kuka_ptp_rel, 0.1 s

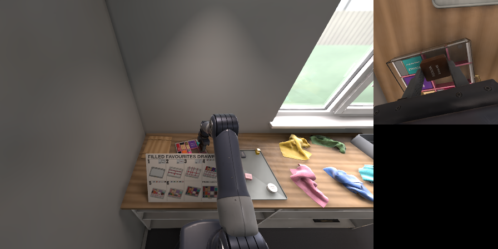R joints -2 67 58 2 49 76, 665 23 74, 10 3 -99, -96 -25 -11, 52. Torso joints 589. Base. Camera 27 153 825, 77 -1 -64, -1 -100 0

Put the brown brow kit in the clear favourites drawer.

PTP_REL {A1 0.09, A2 0.61, A3 -0.15, A4 0.03, A5 -0.46, A6 -0.12}
GRIP(42.0)
